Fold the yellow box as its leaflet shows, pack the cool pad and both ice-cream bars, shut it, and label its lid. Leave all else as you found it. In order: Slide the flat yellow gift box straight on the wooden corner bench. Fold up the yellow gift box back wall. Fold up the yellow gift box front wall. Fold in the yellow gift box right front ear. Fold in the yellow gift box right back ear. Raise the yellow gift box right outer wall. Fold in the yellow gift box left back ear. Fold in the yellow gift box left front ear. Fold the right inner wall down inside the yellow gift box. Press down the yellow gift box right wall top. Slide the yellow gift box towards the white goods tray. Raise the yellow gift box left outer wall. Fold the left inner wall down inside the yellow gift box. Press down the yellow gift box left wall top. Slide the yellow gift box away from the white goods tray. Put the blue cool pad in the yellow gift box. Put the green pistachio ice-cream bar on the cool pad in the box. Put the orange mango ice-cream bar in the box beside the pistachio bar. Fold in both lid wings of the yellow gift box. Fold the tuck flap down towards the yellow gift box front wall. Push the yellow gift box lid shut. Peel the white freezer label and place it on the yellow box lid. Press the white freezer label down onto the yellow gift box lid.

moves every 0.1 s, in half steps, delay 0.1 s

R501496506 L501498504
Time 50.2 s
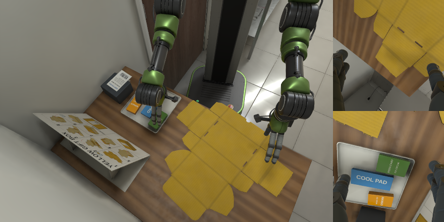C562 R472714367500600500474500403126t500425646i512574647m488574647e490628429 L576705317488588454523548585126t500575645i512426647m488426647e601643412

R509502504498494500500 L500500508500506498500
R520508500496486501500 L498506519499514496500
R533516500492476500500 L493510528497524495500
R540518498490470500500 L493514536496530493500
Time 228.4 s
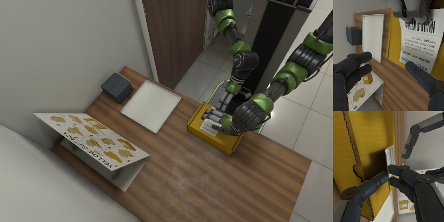C562 R537718362449545427474411463000t500493644i512506646m488506646e547676482 L522709347440565545555576465055t500536645i512465647m488465646e610668385

L495500506
hold
hold
hold
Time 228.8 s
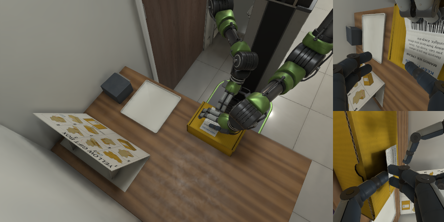C562 R537719362450547427474412461000t500493644i512506646m488506646e547676481 L521709347439565545555576465055t500536645i512465647m488465646e610668385

hold
R501500504
hold
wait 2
L501506502
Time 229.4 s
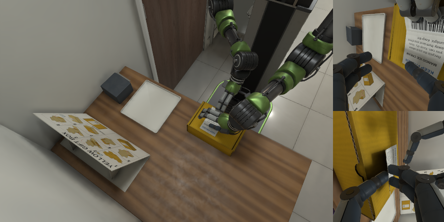C562 R537719362450547427474412461000t500493644i512506646m488506646e547676481 L521709347439565545555576465055t500536645i512465647m488465646e610668385

Rt500515492i500487494m500487494 L501516502
Rt500524485i500479489m500479489 L501526502
Rt500527482i500477487m500477487 L502530503
Ri500477487m500477487 L502528503
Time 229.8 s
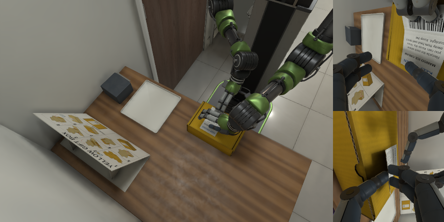C562 R537719362450547427474412461000t500494644i512506646m488505646e547676481 L521712347439565545555576465055t500536645i512465647m488465646e610668385

L502526503
L502524503
L503522505
R501496502 L503520505
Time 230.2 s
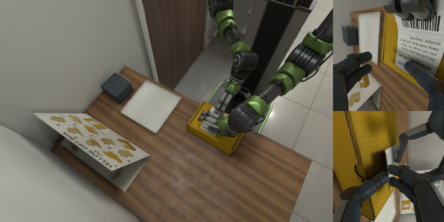C562 R537719362449547427474412461000t500494643i512506646m488505646e547676481 L521716347439565545555576465052t500534645i512465647m488465646e610668386

R501494502t500520488i500482491m500482491 L502520506t500504501
Rt500507496i500494497m500494497 L502516506t500507501
Rt500499500i500501500m500501500 Lt500509502
Rt500498500i500502500m500502500 Lt500512502
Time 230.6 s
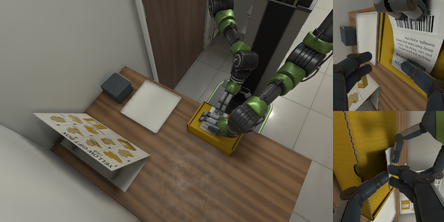C562 R537718362449547427474412461000t500493644i512506646m488505646e547676481 L522718347439566545555575464047t500529644i512465647m488465646e611668386

Rt500497500i500503500m500503500 Lt500514502
Rt500496500i500504500m500504500 Lt500515502
Rt500493500i500507500m500507500 Lt500517502
Rt500492501m500507501 Lt500518502
